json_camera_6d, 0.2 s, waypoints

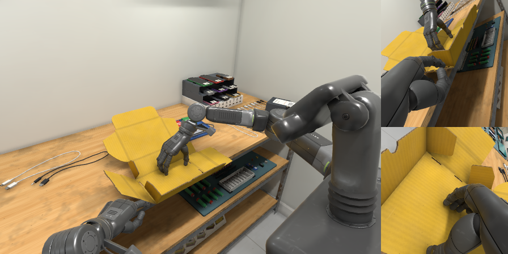R -56 153 874, -3 88 47, -78 27 -56, 77, tips 15 1 124, 19 93 125, 3 93 124, -13 95 122, -27 94 107. L -152 266 611, 7 66 75, -26 74 -62, 0, tips 33 -78 95, 29 -112 121, 6 -40 64, -10 -38 59, -22 -37 55. Base. Camera 1384, 3 -88 -47
{"right": {"position": [-0.056, 0.153, 0.874], "rotation": [0.619, 0.391, -0.681, -0.785, 0.272, -0.557], "gripper": 0.077, "thumb": [0.015, 0.001, 0.124], "index": [0.019, 0.093, 0.125], "middle": [0.003, 0.093, 0.124], "ring": [-0.013, 0.095, 0.122], "little": [-0.027, 0.094, 0.107]}, "left": {"position": [-0.152, 0.266, 0.611], "rotation": [0.964, 0.152, -0.218, -0.257, 0.739, -0.623], "gripper": 0.000, "thumb": [0.033, -0.078, 0.095], "index": [0.029, -0.112, 0.121], "middle": [0.006, -0.040, 0.064], "ring": [-0.010, -0.038, 0.059], "little": [-0.022, -0.037, 0.055]}, "base": [0.000, 0.000, 0.000]}

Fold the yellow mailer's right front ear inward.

{"right": {"position": [-0.050, 0.149, 0.871], "rotation": [0.627, 0.376, -0.682, -0.779, 0.304, -0.549], "gripper": 0.077, "thumb": [0.014, 0.001, 0.124], "index": [0.021, 0.093, 0.126], "middle": [0.004, 0.093, 0.125], "ring": [-0.013, 0.095, 0.122], "little": [-0.028, 0.096, 0.107]}, "left": {"position": [-0.137, 0.230, 0.608], "rotation": [0.936, 0.197, -0.291, -0.345, 0.679, -0.648], "gripper": 0.000, "thumb": [0.033, -0.078, 0.094], "index": [0.029, -0.110, 0.121], "middle": [0.006, -0.041, 0.064], "ring": [-0.010, -0.038, 0.059], "little": [-0.022, -0.038, 0.055]}, "base": [0.000, 0.000, 0.000]}
